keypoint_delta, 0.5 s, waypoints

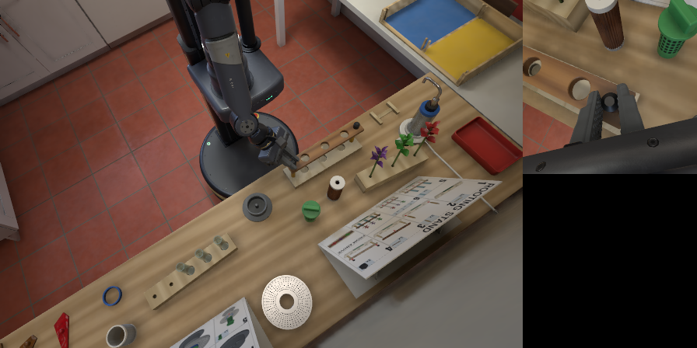R 16 881 421, 60 77 -22, -34 0 -94, 19. Base. Camera 1815, -9 91 40, 100 10 0

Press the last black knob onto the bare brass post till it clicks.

R500494500493500482506500517 B500500500
